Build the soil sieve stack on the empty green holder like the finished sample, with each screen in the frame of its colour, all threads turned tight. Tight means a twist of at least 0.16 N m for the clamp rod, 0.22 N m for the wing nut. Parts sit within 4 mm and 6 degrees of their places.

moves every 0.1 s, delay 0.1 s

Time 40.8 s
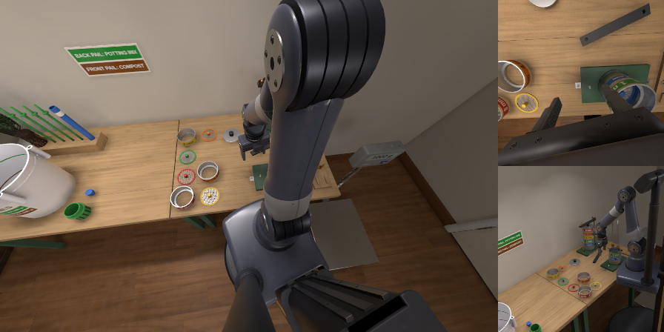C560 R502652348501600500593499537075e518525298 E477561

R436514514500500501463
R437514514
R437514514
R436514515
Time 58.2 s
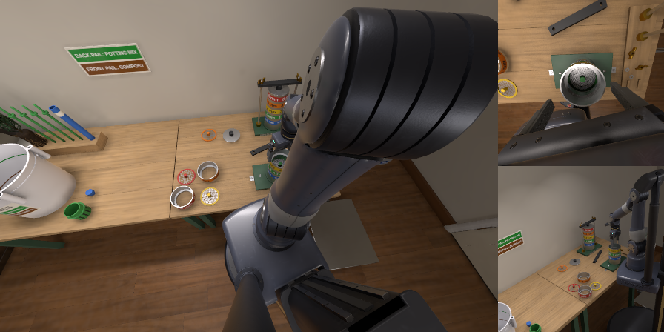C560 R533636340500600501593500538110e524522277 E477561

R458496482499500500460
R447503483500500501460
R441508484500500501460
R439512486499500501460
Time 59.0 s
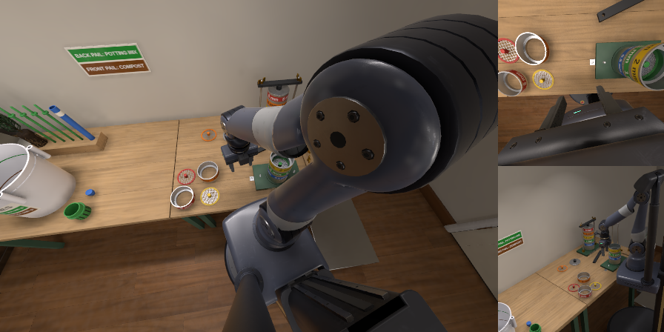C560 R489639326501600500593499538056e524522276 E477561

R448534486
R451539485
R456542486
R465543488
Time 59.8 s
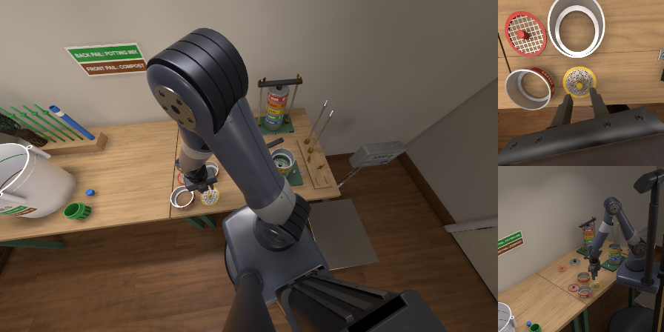C560 R455671316501600500593499538035e484535299 E477561

hold
R500501500
hold
hold
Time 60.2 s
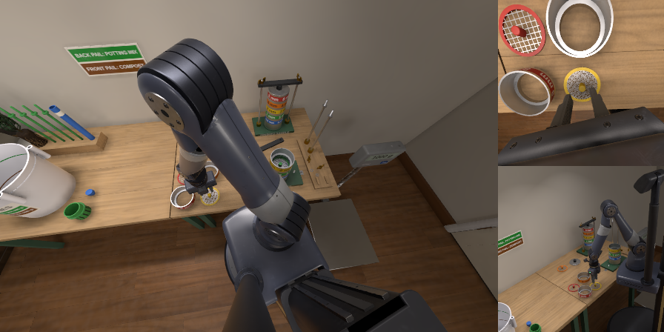C560 R453675315500600500593500538035e480537301 E477561

hold
hold
R502499500
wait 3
R502512500
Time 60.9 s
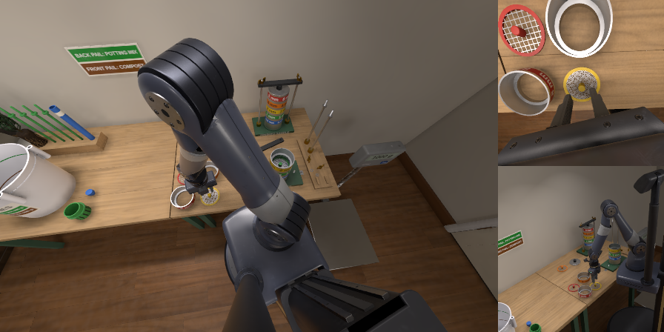C560 R454675315500600500593500538035e480537301 E477561

R503524500
R503527500
R501522500500500500473
R501513500
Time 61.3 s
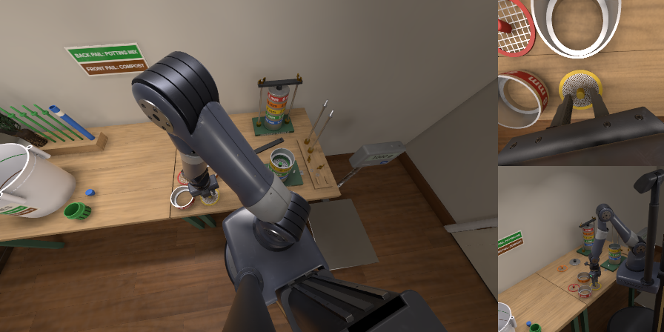C560 R454684315500600500593500538035e474543305 E477561

hold
hold
hold
hold
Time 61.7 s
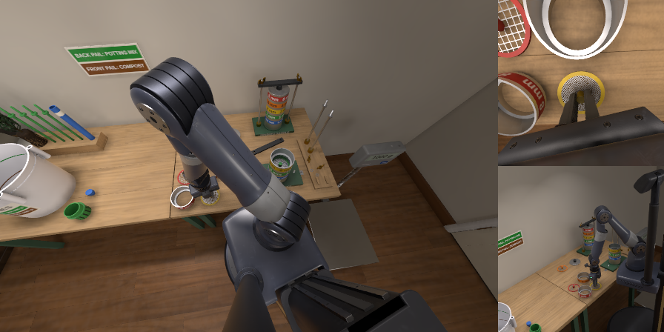C560 R454686315500600500593500538015e471545307 E477561

R502498500
R506488502
R512476504
R523466507
R534458511
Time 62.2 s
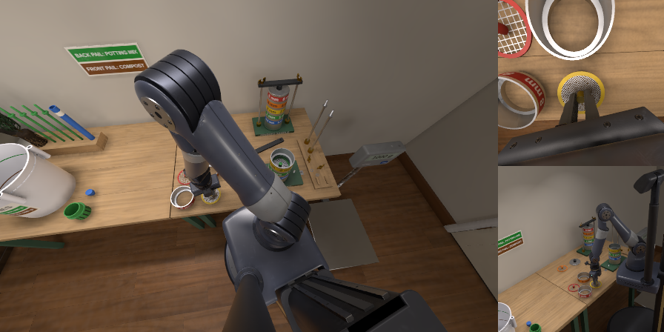C560 R457681316500600500593500538015e476541305 E477561

R541455513
R544456514
R548457515
R549459516
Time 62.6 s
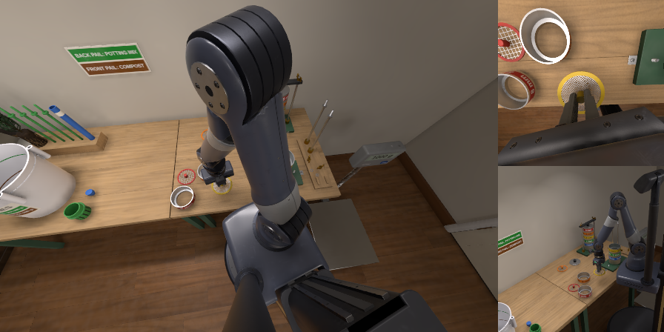C560 R473662322499600500593501538015e501527297 E477561

R551461516
R553465516
R555469517
R558474519
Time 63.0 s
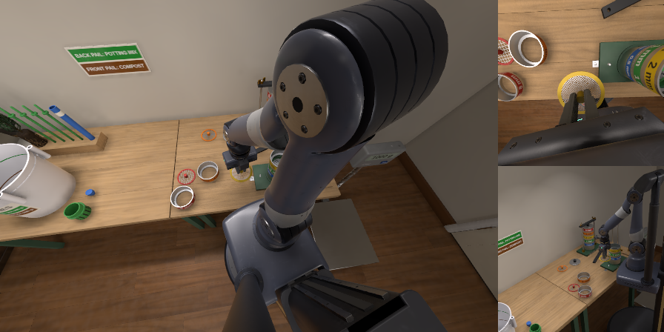C560 R495645328499600500593501537015e521522281 E477561

R559482520
R560490520
R553497519
R543503517
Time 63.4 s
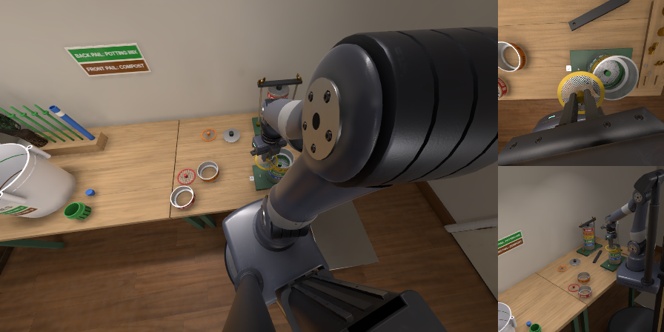C560 R520637336499600500593501537015e524522274 E477561

R531507513
R519509509
R509506505
R503502502
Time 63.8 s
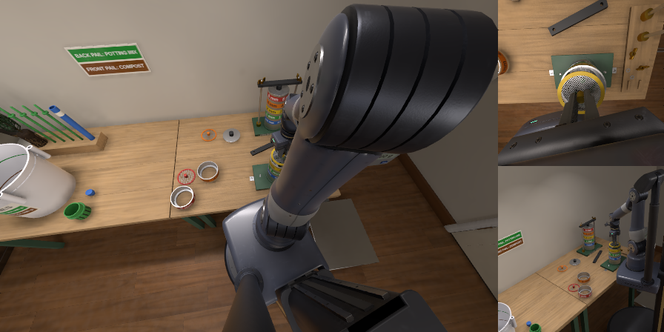C560 R534639341500600500593500538015e524522281 E477561

hold
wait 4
R499500500
hold
R500500500
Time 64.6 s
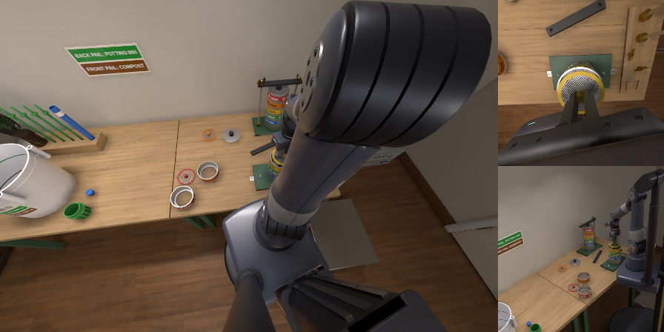C560 R535640342500600500593500538015e525522282 E477561

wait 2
R501502500
R501505500
R501506500
R501507501
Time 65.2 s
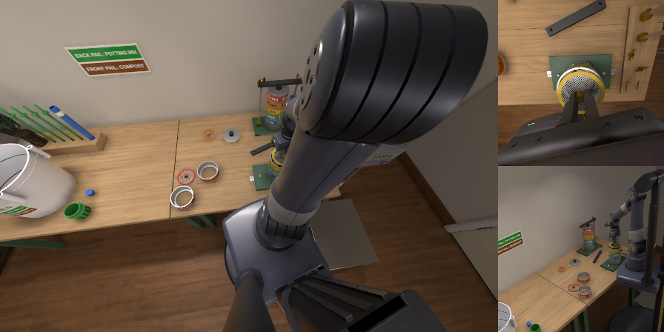C560 R535641342500600500593500537015e525522284 E477561

R500511500
R500516500
R500519500
R500522499
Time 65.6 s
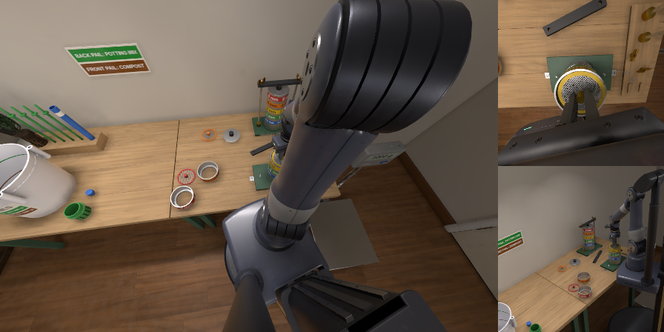C560 R535645342501600501593499538016e526523288 E477561

R499520499
R500510500
R500504500
hold
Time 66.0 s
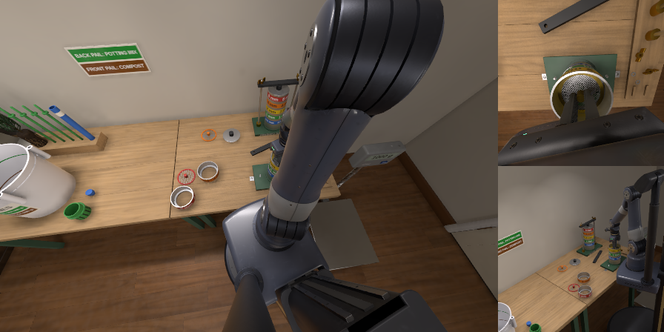C560 R535652342500600500593500538015e527524294 E477561

hold
R500496500
R500487500
R500479501
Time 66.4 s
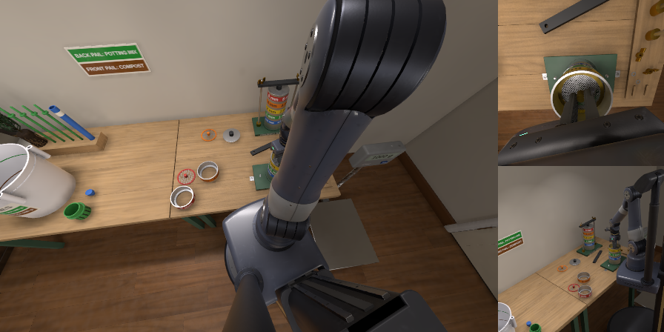C560 R535650342500600500593500538015e527524293 E477561

R500477500
R501480500
R501484500
R500491500
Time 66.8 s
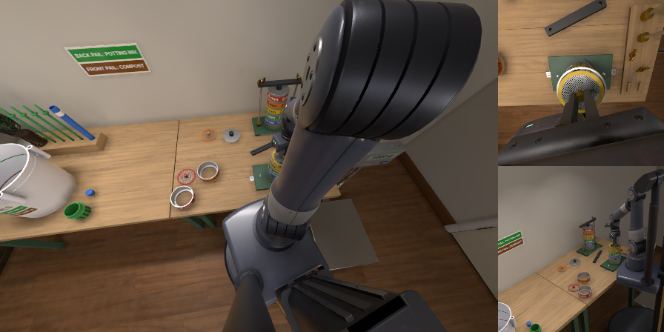C560 R535641342500600500593500537015e525522285 E477561

hold
hold
hold
R500502500
R499504500
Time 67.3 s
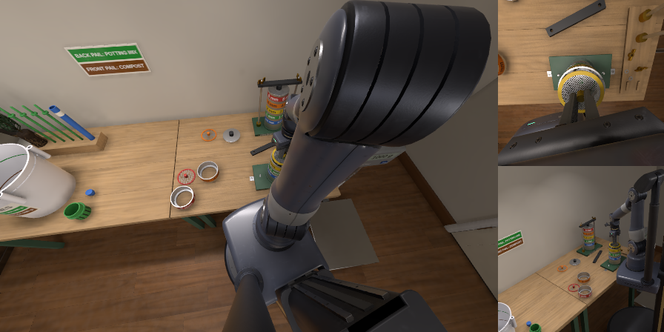C560 R535640342500600500593500538015e525522283 E477561

R499504500
R500505500
R500511500
R500516500
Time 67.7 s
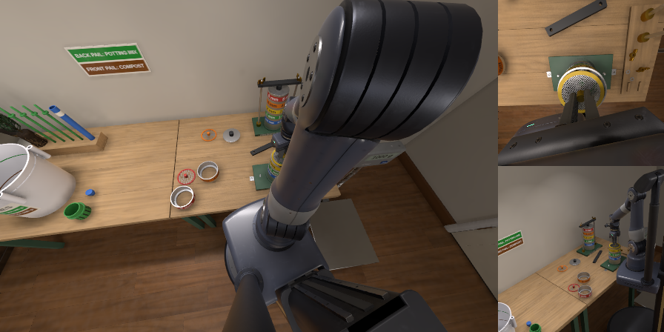C560 R535642342500600500593500538015e525522284 E477561

R501519499
R501522499
R500517500
R500508500
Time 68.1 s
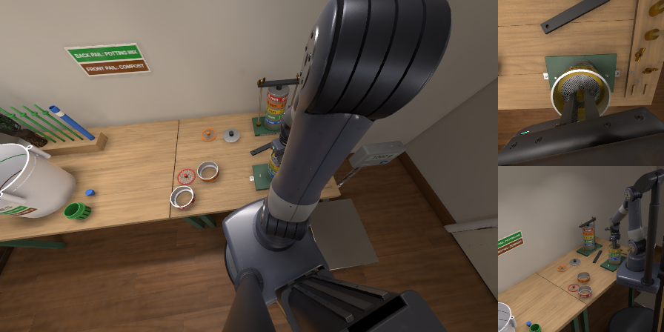C560 R535651342500600500593500537015e526523292 E477561

R500503500
R500502500
hold
hold
R500500500
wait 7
R500500500500500500520
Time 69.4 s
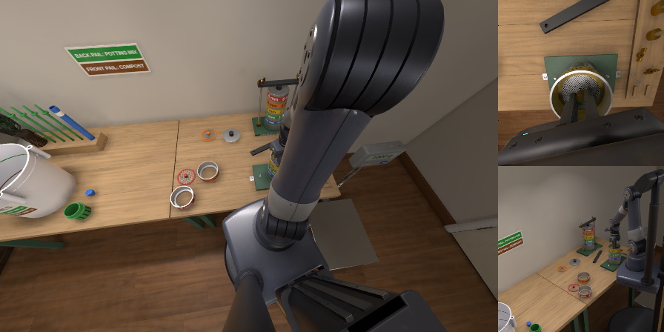C560 R534652342500600500593500538015e527524294 E477561

hold
hold
hold
R500497500
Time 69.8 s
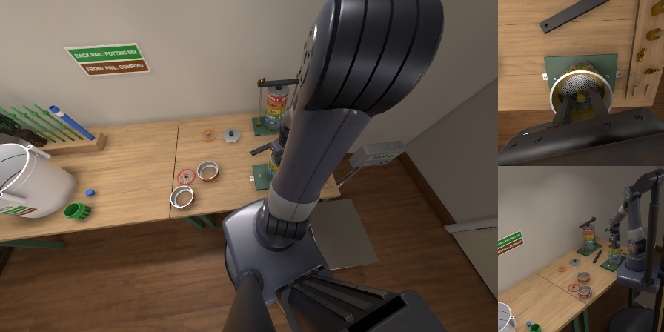C560 R534652342500600500593500538035e527524294 E477561

R500486500
R498473500
R492460498
R483451496500500500540
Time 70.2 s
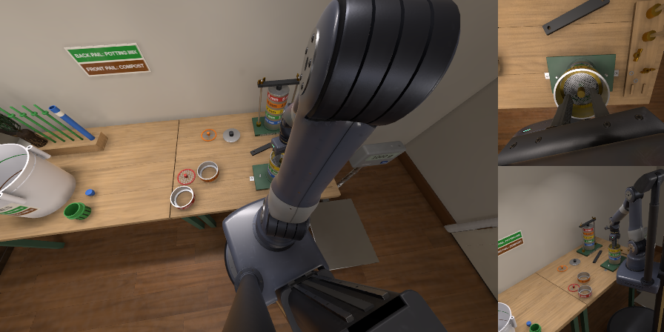C560 R534645342500600500593500538035e525523288 E477561

R467455496500500500540
R453467498499500500540
R443484503499500501540
R439501506500500501540
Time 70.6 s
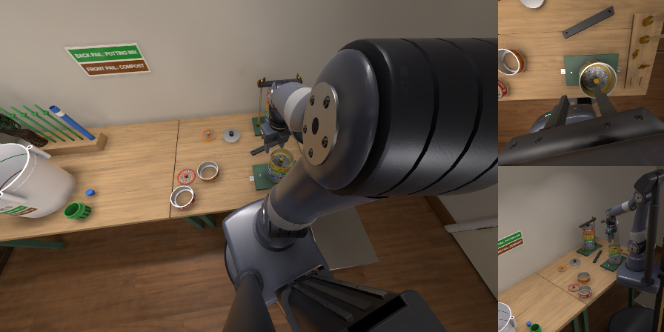C560 R521627341501600500593499537054e524522270 E477561

R438517506500500501540
R439528505499500501538
R443535504
R445540503
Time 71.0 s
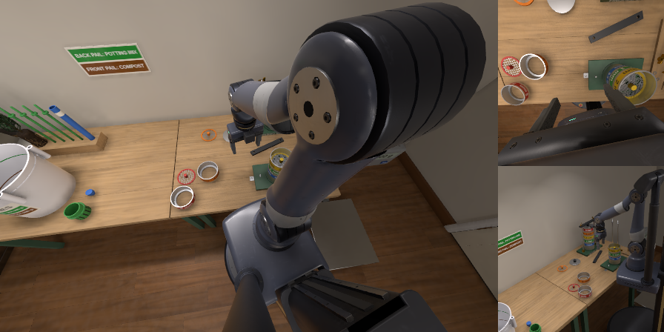C560 R494632343501600500593499537090e521522282 E477561

R447542502
R449544501
R450546501
R454545500
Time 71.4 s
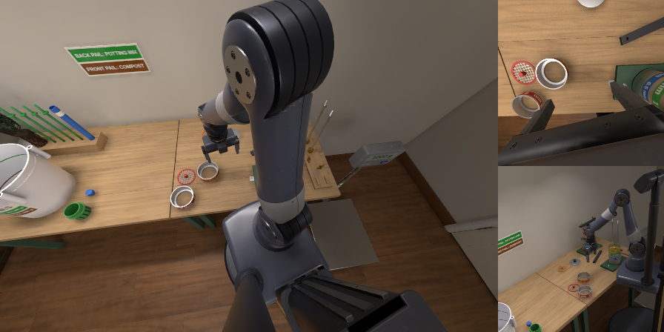C560 R471650344501600499593499537110e505527301 E477561

R461542500
R469537500
R480528500
R489519499
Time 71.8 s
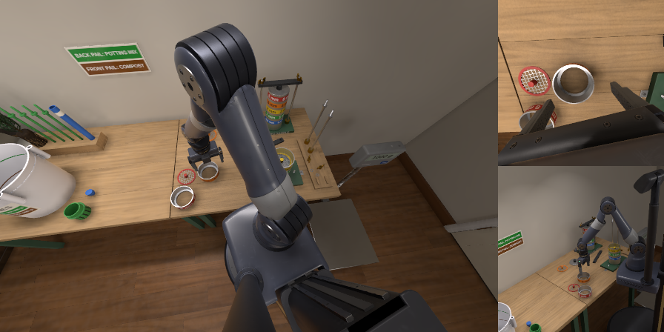C560 R454667345501600499593500537110e487538313 E477561

R496510499
hold
hold
hold
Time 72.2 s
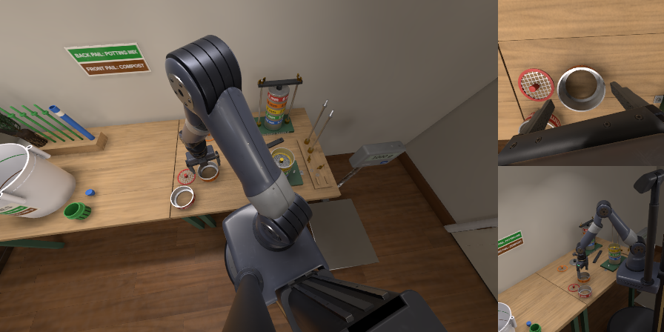C560 R450673345500600500593500537110e483542315 E477561

hold
hold
R502499500
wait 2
R501501499
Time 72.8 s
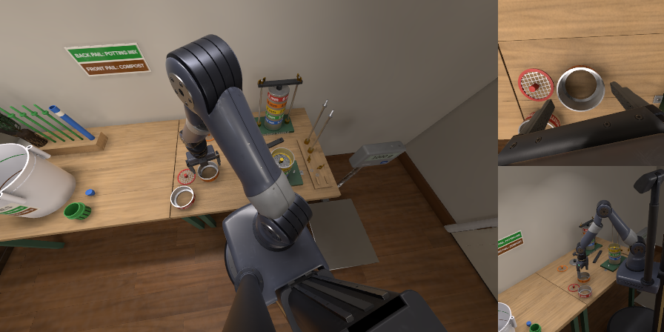C560 R451673345500600500593500537110e483542315 E477561

R501512499
R501524499
R501527499
R501522499501500500481
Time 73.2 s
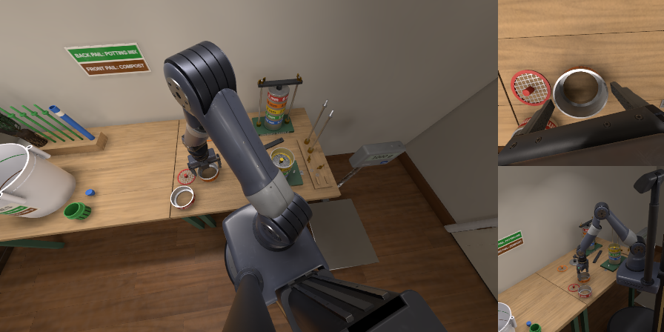C560 R451680344500600499593500537110e480545318 E477561

R501512500
R501504500
hold
R502498500
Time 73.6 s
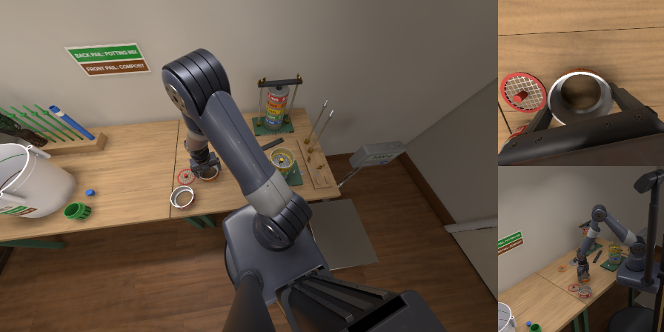C560 R451684344500600500593500537101e477549321 E477561

R506489499
R512476499
R524464498
R536457497
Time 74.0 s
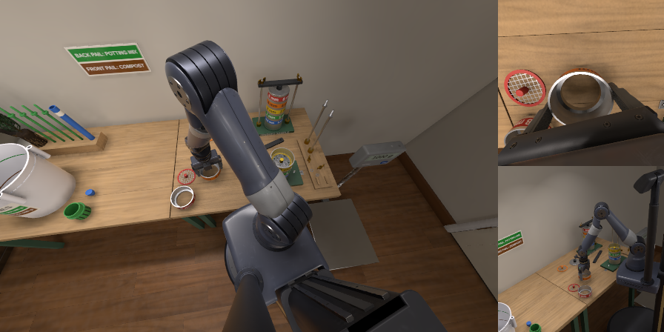C560 R454677344500600500593500537101e481545318 E477561

R543454497
R547454497
R549456498
R551458499
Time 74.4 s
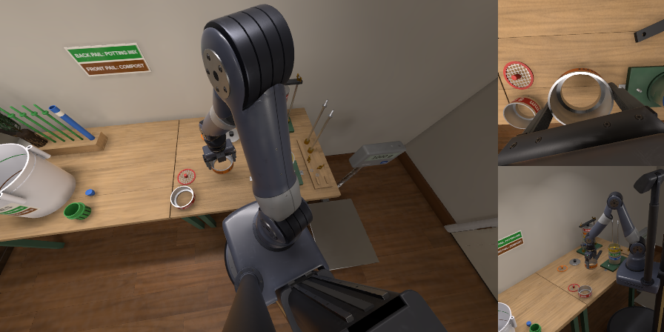C560 R473658343499600500593500537101e500531307 E477561

R552461500
R554463502
R558468503
R560475503
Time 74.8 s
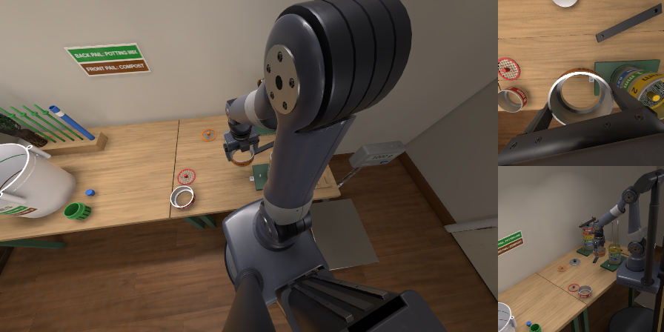C560 R496641343499600500593501537101e518523289 E477561

R562483502
R563490500
R556498497
R545503495
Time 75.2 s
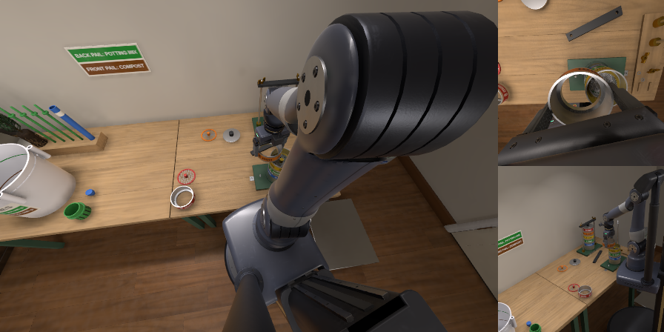C560 R522635343499600500593501537101e523522279 E477561

R532507496
R520508498
R510506499
hold
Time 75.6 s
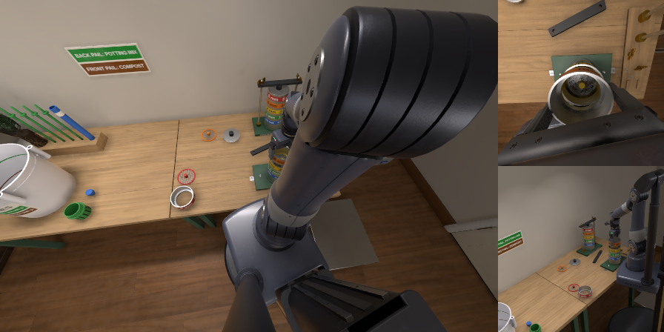C560 R534638341500600500593500537101e524522279 E477561

hold
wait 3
R500500501
hold
hold
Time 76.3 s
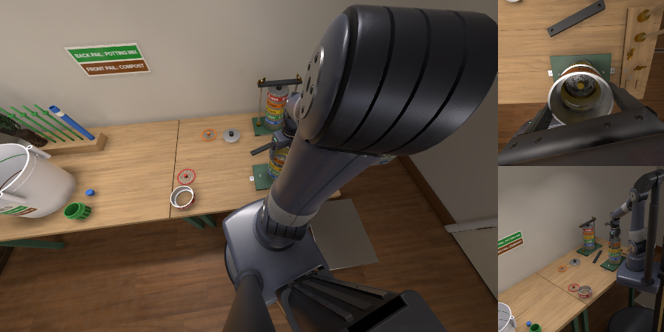C560 R535638341500600500593500537101e524522280 E477561

hold
R500502500
R501504500
R501505499
R501505499
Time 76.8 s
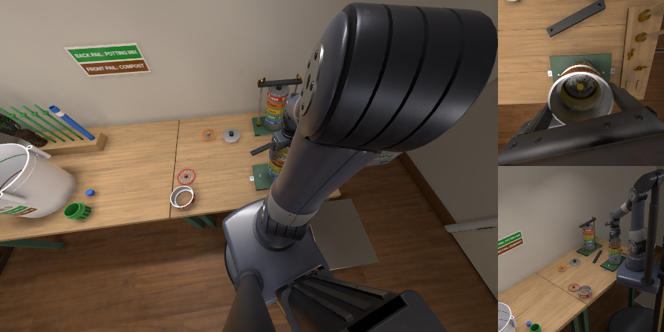C560 R535639341500600500593500537101e524522281 E477561

R500507500
R500508500
R500507500
R500507500
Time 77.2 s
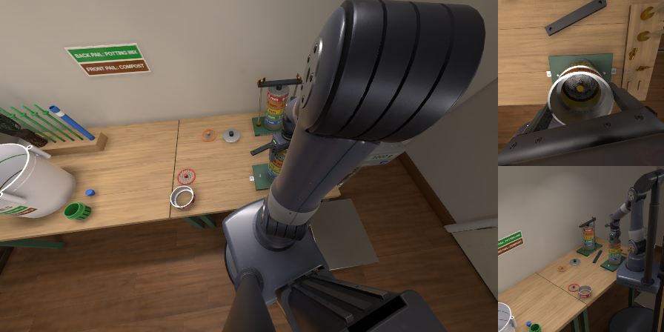C560 R535642341500600500593500537101e525522284 E477561

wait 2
R501504498
hold
R501503498
R501498498
